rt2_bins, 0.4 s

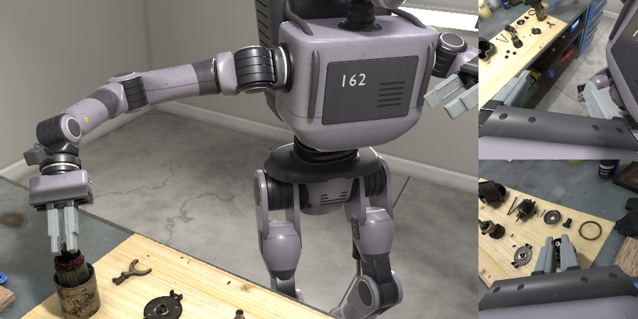R 395 -672 143, 78 -2 -63, -8 -99 -8, 14. L 347 38 309, -8 -79 -61, -95 25 -20, 94. Camera 1074 -551 662, -84 22 -49, 25 97 1

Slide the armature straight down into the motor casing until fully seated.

0 128 131 124 118 129 128 255 128 128 128 128 128 128 0
